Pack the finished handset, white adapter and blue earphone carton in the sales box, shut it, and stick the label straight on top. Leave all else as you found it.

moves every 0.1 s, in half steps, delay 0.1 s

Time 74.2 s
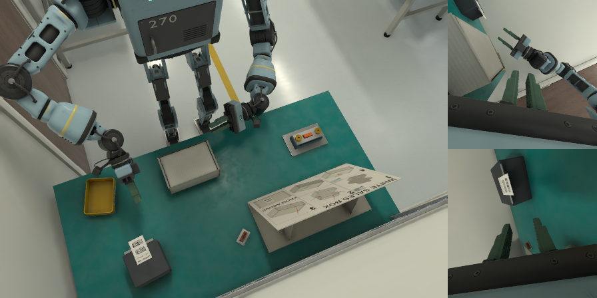C568 R441782313539548422478587543036e362710382 L500776381418484444477420556014e551776487

R471504433483498490500e505532505
R481502455488498493500
R494500477
hold
hold
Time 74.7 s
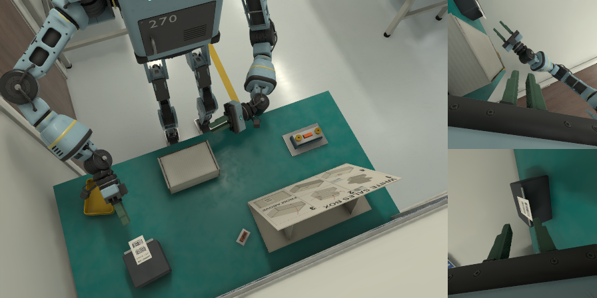C568 R434783298544535417484594530036e363718384 L500776380418484444477420556014e551776487

R500500500
R501502498 L500500500500500500486
R505512488
R513524478
R517528470
R518524466
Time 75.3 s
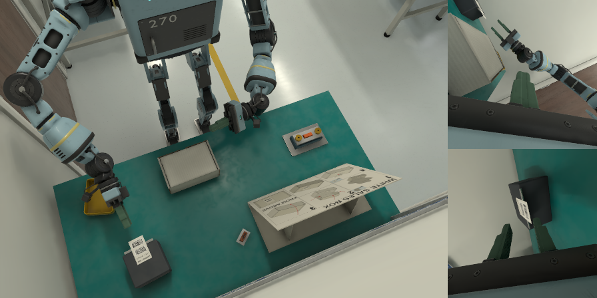C568 R436786294544535417484594531036e368722382 L500776381418484444477420556000e551776487

R517514464
R518510466
R516504469
R514504475
R508502485
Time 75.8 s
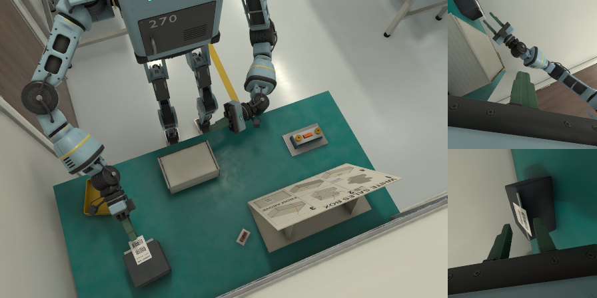C568 R440790285544534417484594531036e376726380 L500776381418484444477420556000e551776487

hold
hold
hold
hold
R500500500498500501464 L500500500534506524500
L500500500567512546500
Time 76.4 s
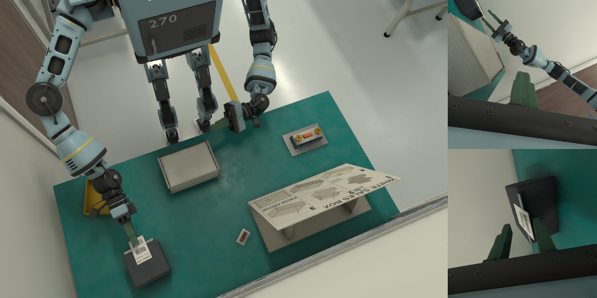C568 R441790284544534417484594530036e378727379 L500776381418484444480418553000e552776487

L501500498579516553500
L500500500579516555500
L500500500579514555500
R501496498e503492495 L503498497576514552500
R503486495 L518492489554506529500
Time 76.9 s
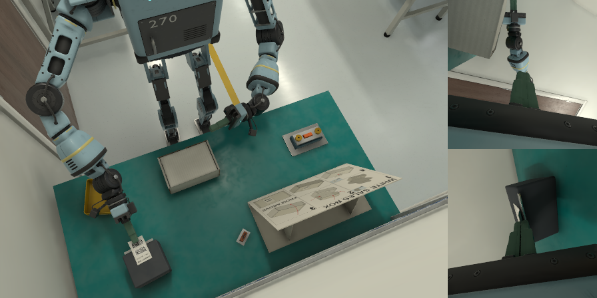C568 R441790284544534417484594530000e378726379 L500776380418484444531407481000e561772485

R503474495 L533486476530498504500
R501462496 L551478465525494491500
R499458502 L559474459528492488500e571444470
R497462518500504500500 L560472454529492486500e572432461
R499476540500506500500 L554476454531492485500
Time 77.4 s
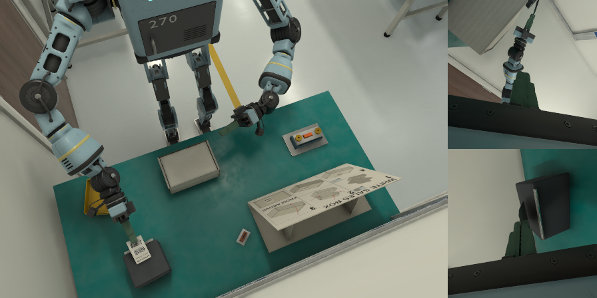C568 R441782283544534417484594530000e375720378 L510771373421500439534417456000e574763480

R516488564502504499500 L542482457532490487500
R535494582500504500500e486480502 L528486465532490487500
R544496592500504500500e496486499 L519492472534490487500
R546496591e499496498 L513494473534490487500
R545498589500502500500e506504498 L508496475531492485500
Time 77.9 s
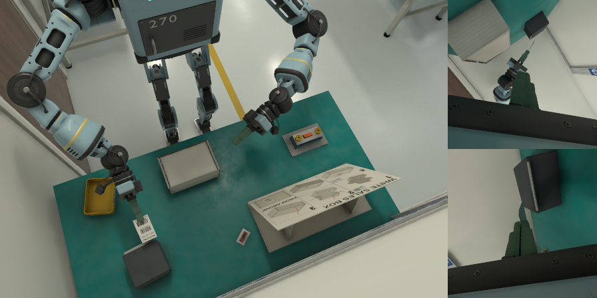C568 R448778304540534415485594531000e370714378 L520767362429531437529431433000e591735464

R547498589500504500500e513510496 L502500479531492485500
R548494591e519512495 L498498478534490487500
R548498591500502500500e525516493 L497504480534490487500
R545498589500502500500e533520491 L493502481534490487500
R547496589500502500500 L487504483534490487500
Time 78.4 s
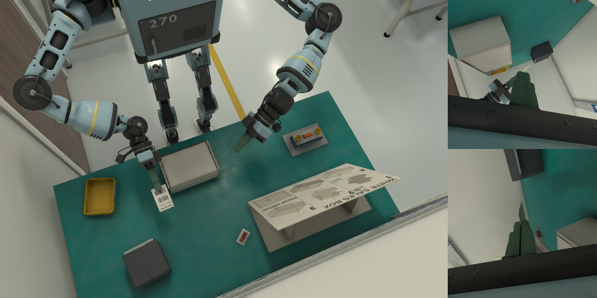C568 R460777327538534414486594531000e374716377 L521767357438555444527448419000e592718452

R546498591500502500500 L484506486531490485500
R545498587500502500500 L478506487531490485500
R540504576500502500500e552532494 L466510489532490487500
R531512560500502500500e549530497 L456516489532490487500
R518526535500502500500e532528504 L448518493532492487500
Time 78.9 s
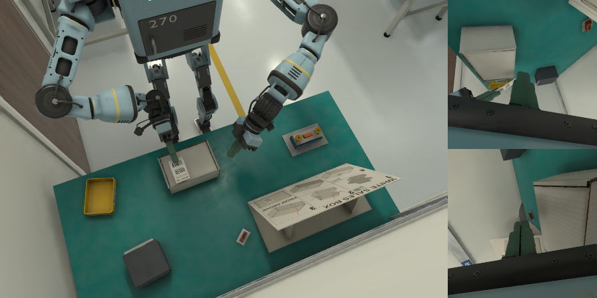C568 R472776350536534413486594532000e386724375 L515769353452577459530471409000e582707437

R506532513e516522506 L441518496531492485500
R501524502 L437520499531490485500
L442520501530492488500
L454514500523494492500
L469512500515496494500
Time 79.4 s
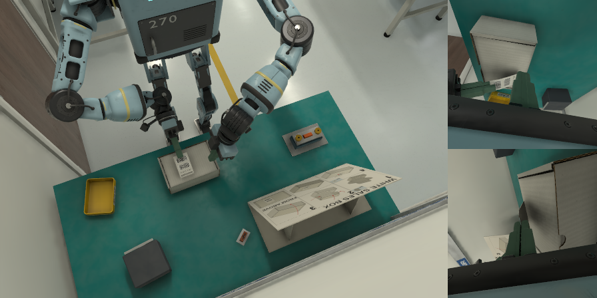C568 R474782355536534413487594532000e391729376 L500774351465592481535494407000e562704423

L486506502507498496500
hold
L500500500
hold
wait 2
R499506504 L479506491
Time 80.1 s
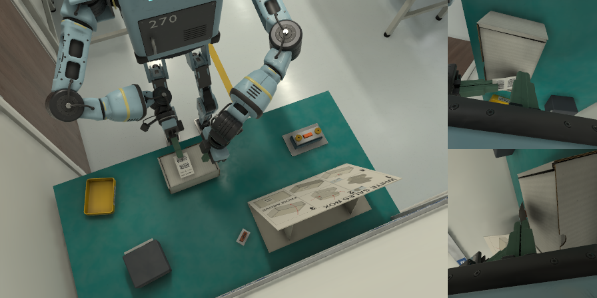C568 R475782355536534413487594532000e391729376 L495776352469594487537500407000e555705420

R498512507 L455516479
R496514507 L432524471500498500500
R495512505 L425528467
L434534472
L453538480
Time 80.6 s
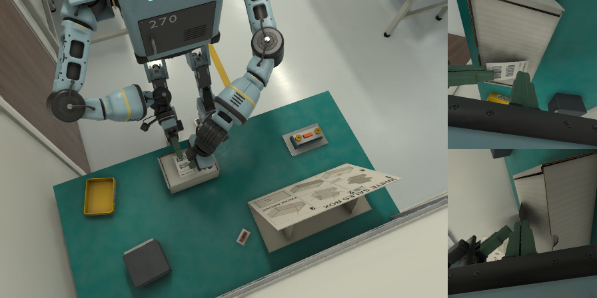C568 R474785356536534413487594532000e391731377 L480782345469594487538500407000e535711415

L478536487
L495530495
L501526498
L500520500
L500512500
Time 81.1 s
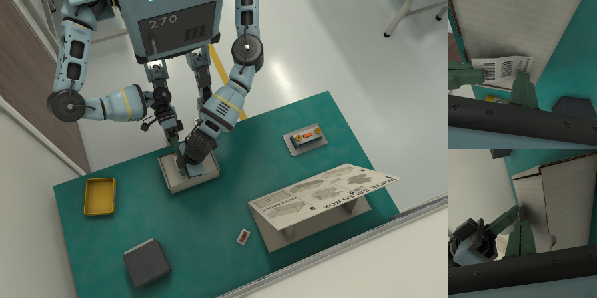C568 R474785357536534413487594532000e391731377 L476790343469594487538500407000e528716415

L500510500
hold
hold
R501498502499498498515
hold
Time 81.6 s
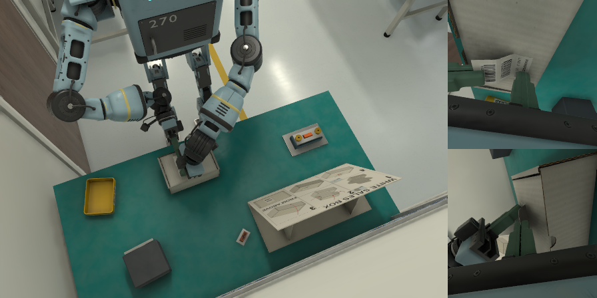C568 R474785356536535413486594532000e391731377 L476790343468594487538500407000e528717416

R501498502500500500500
hold
R500500500
R494496510
R488492524
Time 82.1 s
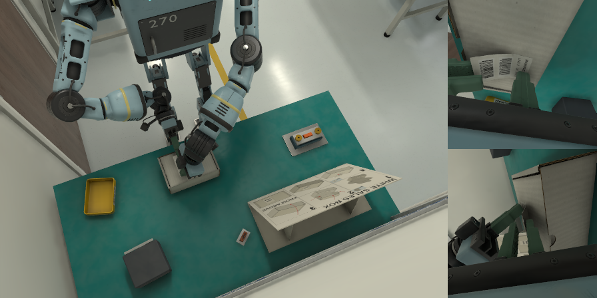C568 R474785357536534413487594532015e391731377 L476790343469594486538499408000e528717416

R483492536
R482492540e495506504 L499506502
R483494536e499504502 L494494514
R488494530 L489482528
R493496519 L488484530
